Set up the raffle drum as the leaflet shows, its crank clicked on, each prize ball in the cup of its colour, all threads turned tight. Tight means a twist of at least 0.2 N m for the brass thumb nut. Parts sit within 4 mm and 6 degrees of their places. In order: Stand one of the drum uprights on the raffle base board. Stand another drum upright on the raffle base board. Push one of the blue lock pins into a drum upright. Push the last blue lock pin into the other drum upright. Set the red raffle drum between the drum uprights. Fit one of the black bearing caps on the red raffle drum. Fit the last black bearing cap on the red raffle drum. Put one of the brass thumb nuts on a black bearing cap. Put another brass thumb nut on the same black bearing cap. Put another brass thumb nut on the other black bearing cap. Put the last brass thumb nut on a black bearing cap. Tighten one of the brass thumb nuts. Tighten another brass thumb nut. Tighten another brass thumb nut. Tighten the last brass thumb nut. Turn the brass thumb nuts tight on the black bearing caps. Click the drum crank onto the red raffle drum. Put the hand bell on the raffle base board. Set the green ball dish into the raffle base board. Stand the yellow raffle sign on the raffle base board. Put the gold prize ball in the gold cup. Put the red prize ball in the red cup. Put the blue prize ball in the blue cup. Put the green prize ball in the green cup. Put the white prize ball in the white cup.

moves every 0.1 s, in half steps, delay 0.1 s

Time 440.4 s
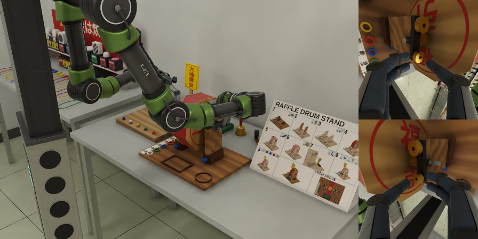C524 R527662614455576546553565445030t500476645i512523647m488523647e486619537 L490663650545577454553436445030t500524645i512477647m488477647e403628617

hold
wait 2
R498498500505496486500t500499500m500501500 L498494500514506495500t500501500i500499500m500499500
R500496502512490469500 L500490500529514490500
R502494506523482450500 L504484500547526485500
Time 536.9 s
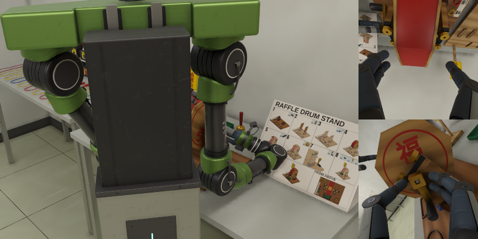C524 R536675614434504575550576540042t500469645i512528647m488529646e522667520 L499641627549574546431500573108t500563645i512438647m488438647e442656539

hold
Rm500499500
hold
hold
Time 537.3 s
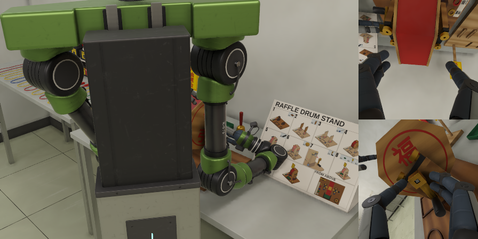C524 R536675613434504575550576540042t500469645i512529647m488530647e522667520 L499641627549574546431500573108t500563645i512438647m488438647e442656539

R503496492500508500500 L485486511502496498500t500491500i500508500m500508500
R509496483500516500500 L468474526506492498500t500487500i500512500m500512500
R516494473500528500500 L447456546508486495500t500487500i500512500m500512500
R522492468502534500500 L432446559510482493500t500487500i500512500m500512500
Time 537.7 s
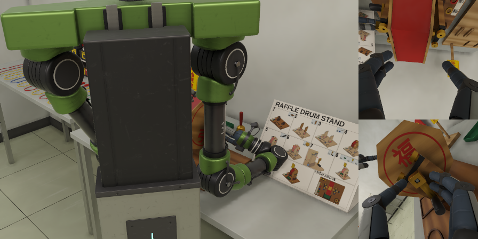C524 R538675612438504578552576537042t500469645i512529647m488529647e521667518 L497639629548573548430500571090t500553645i512447647m488446647e442656540

R538474469502532498500 L426440563510480493500t500487500i500512500m500512500
R557458478502526496500 L428442563510480493500t500487500i500512500m500512500
R574450495504520494500 L435448554508484495500t500488500i500512500m500512500
R581454515504518494500 L445456548508486495500t500488500i500512500m500512500
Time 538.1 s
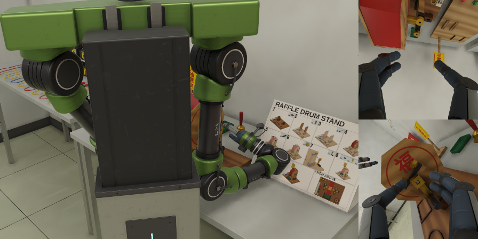C524 R545671608452505588559575528042t500470645i512529647m488529647e514666514 L485629640545569557422499563061t500538645i512460647m488460647e441654546

R578462525506516494500 L456464537506488496500t500488500i500512500m500512500
R566468526504514494500 L468472526t500488500i500512500m500512500
R551476521504512494500 L479482513502494498500t500495500i500511500m500511500
R537482516 Lt500496500i500505500m500505500
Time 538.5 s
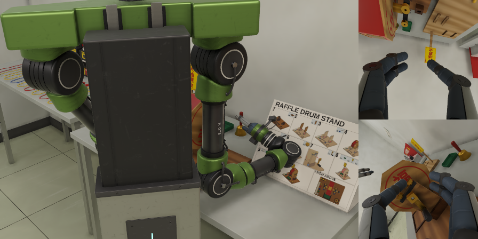C524 R558665613460504592564573525042t500470645i512529647m488529647e519667518 L478624647543566561419499558032t500524645i512474647m488474647e440651552

R523488509502506496500 Lt500499500i500501500m500501500
Lt500492498i500505499m500505499
Lt500499500i500501500m500501500
Lt500494498i500506498m500507498
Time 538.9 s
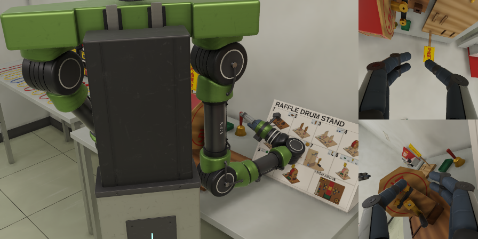C524 R562663614463504593566571523042t500470645i512529647m488529647e522667520 L477623647543566562418499557023t500519645i512480646m488479646e440651552

Lt500502501i500500501m500500501
Lm500499500
R498496498 L498496498i500498501m500498501
R498486498e502488502 L498488498m500499500e500488500
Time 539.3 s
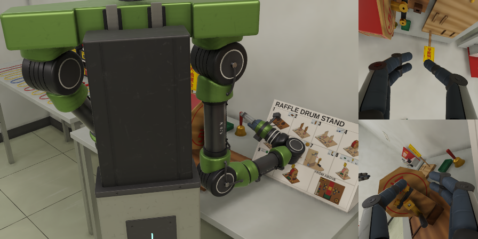C524 R562663614463504593567571523042t500470645i512529647m488529647e522667520 L477623647543566562418499557022t500520645i512480647m488480647e440651552

R498472498e502474502 L498474498t500501500e500474500
R498456496e502458502 L498458498e498458500
R498444496e502450500 L498444496e500448502
R498434496e500446500 L498434496e502442506
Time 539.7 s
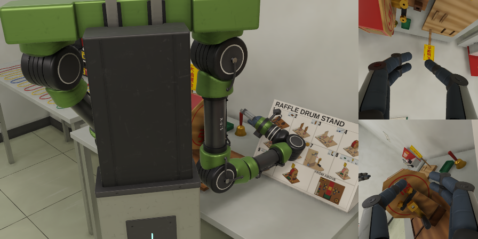C524 R562659614463504593567571523042t500470645i512529647m488529647e522664520 L477619647543566562418499557024t500521645i512480647m488480647e440647553

R498434498e502446500 L498432496e502440506
R498438498e502446502 L498438498e502442504
R498442498e502446502 L498442498e500444502
R498442498e502446502 L498444498e500446500
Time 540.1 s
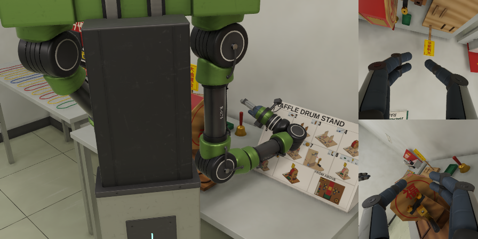C524 R562648614463504593567571523042t500470645i512529647m488529647e522655520 L477608647543566562418499557024t500521645i512480647m488480647e440638553

R498446498e502446502 L498446496e498448498
R498446496e502446502 L498446496e498448498
R498444496e502446502 L498444496e500446500
R500444496e502446502 L498444498e500446500
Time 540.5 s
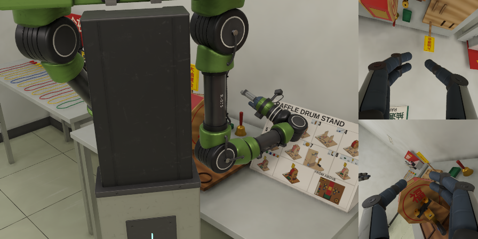C524 R562639614463504593567571523042t500470645i512529647m488529647e522646520 L477599647543566562418499557024t500521645i512480647m488480647e440629553

R498444498e502446502 L498444498e500446500
R498444498e502446502 L498444498e500446500
R498444498e502446502 L498446498e500446500
R498448496e502446502 L498448496e498448498
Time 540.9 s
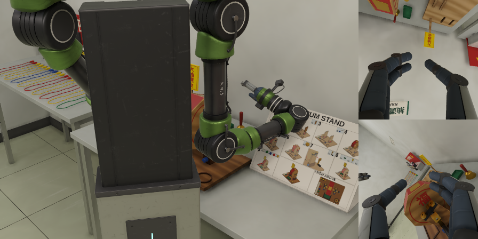C524 R562630614463504593567571523042t500470645i512529647m488529647e522637520 L477590647543566562418499557024t500521645i512480647m488480647e440620553

R498456496e502446502 L498458496e495452492
R498470496e502458502 L498470496e495464492
R498484498
hold
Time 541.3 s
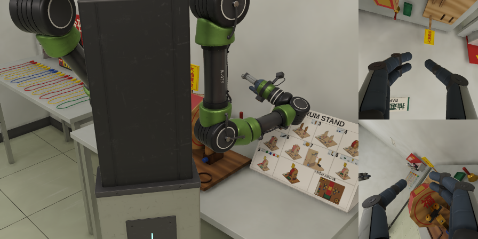C524 R562624614463504593566571523042t500470645i512529647m488529647e522628520 L477584647543566562418499557024t500521645i512480647m488480647e440612553

hold
hold
hold
hold
hold
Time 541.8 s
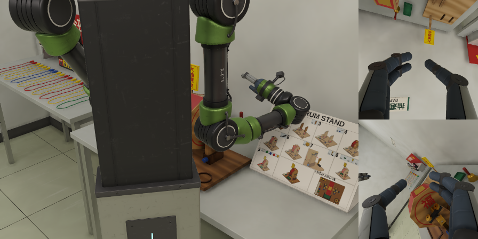C524 R562623615463504593567571523042t500470645i512529647m488529647e522627520 L477583647542566562418499557024t500521645i512480647m488480647e440611552

B500501497
B501502491
B502504484
B503506477
B504508470
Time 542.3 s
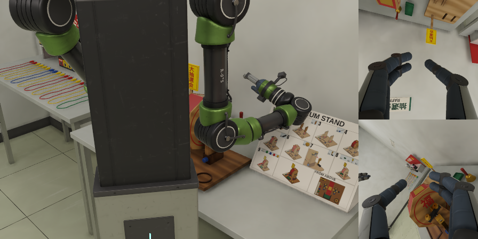C524 R564623612466504594567571521042t500470645i512529647m488529647e521627519 L480583647544566561419499559024t500521645i512480647m488480647e440611553

B505509464
B506511458
B507512451
B508513445
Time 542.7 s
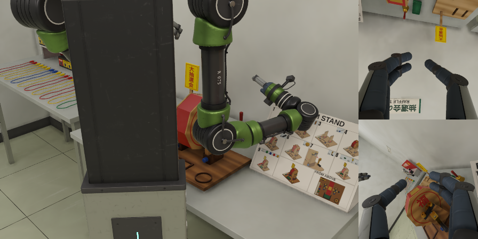C524 R572623604476504597569571514042t500470645i512529647m488529647e520627515 L492583647550566556426499567024t500521645i512480647m488480647e442611558

B508515441
B509516436
B510517431
B510518427
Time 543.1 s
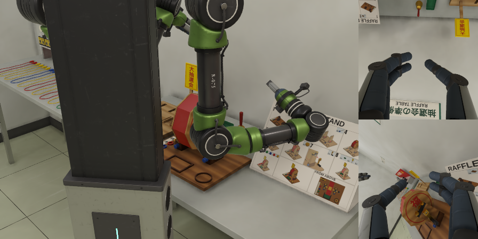C524 R583623587493504600570571502042t500470645i512529647m488529647e516627509 L513583644559566546439499579024t500521645i512480647m488480647e448611565

B511519424
B511519421
B512520419
B512520417
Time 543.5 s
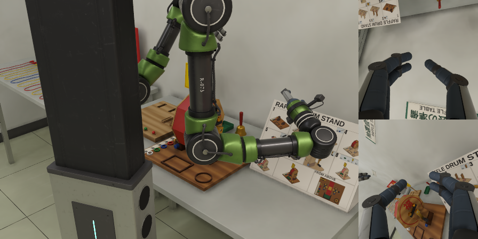C524 R593623563516504599569571486042t500470645i512529647m488529647e510627502 L537583634568566532459499591024t500521645i512480647m488480647e456611572

B513521416
B512521415
B512521415
B512520415
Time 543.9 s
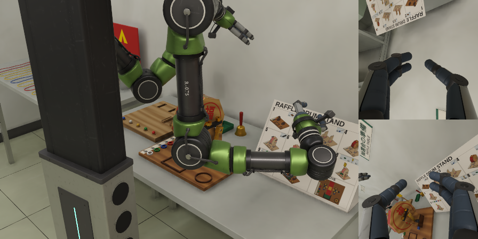C524 R597623535540504592563571469042t500470645i512529647m488529647e502627497 L561583618574566514483499599024t500521645i512480647m488480647e467611578

B512520416
B512520418
B512520421
B511519423
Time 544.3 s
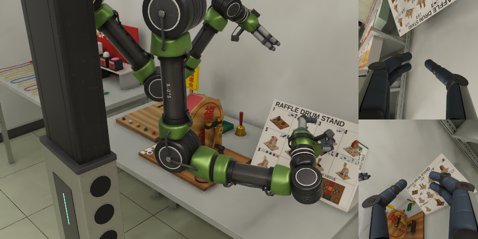C524 R594623506562504579553571454042t500470645i512529647m488529647e492627493 L580583596575566495508499600024t500521645i512480647m488480647e479611581

B510518426
B510517430
B509517435
B508515440
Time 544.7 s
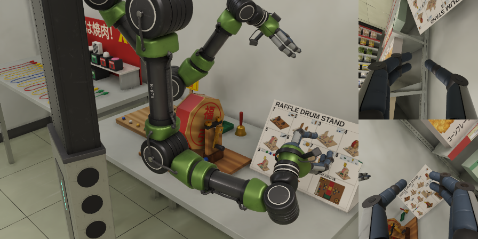C524 R586623483578504563542571443042t500470645i512529647m488529647e483627493 L591583573572566478530499595024t500521645i512480647m488480647e490611581

B508514445
B507512450
B506511456
B505509462
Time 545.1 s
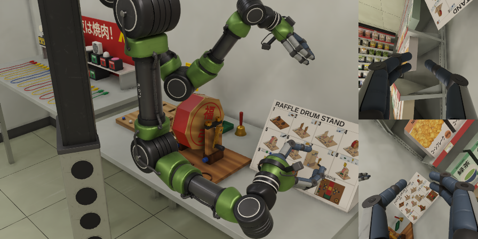C524 R576623466587504549532571437042t500470645i512529647m488529647e477627493 L597583554567566466546499589024t500521645i512480647m488480647e498611579

B504508469
B503506476
B502505483
B502503489
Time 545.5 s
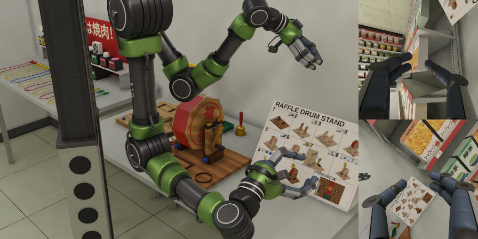C524 R569623458591504540525571434042t500470645i512529647m488529647e473627494 L598583543563566460554499584024t500521645i512480647m488480647e502611577

hold
hold
hold
hold
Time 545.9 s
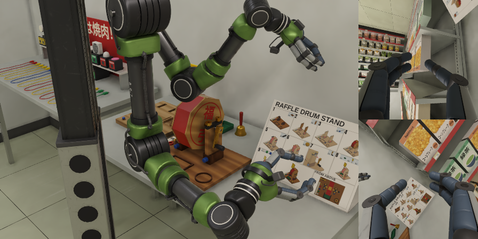C524 R568623456592504538524571434042t500470645i512529647m488529647e472627495 L599583541563566459556499583024t500521645i512480647m488480647e503611577

hold
hold
hold
hold
hold
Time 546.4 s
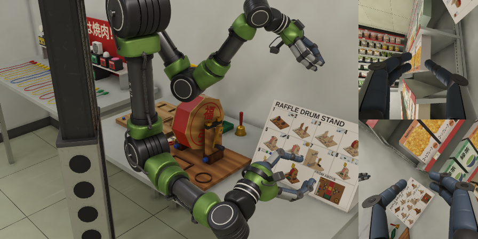C524 R568623456592504538524571434042t500470645i512529647m488529647e472627495 L599583541563566459556499583024t500521645i512480647m488480647e503611577

L496510524500496504500
L493522551499492510500
L490538585497486516500
L489548607497482520500
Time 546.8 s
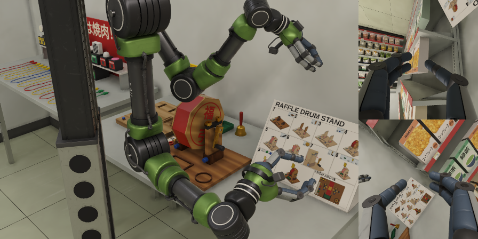C524 R568623456592504538524571434042t500470645i512529647m488529647e472627495 L598586545562568460554501584024t500521645i512480647m488480647e503611578

L486558621498478524500
L484560627498478526500
L484562627498478526500
L484560629500476526500
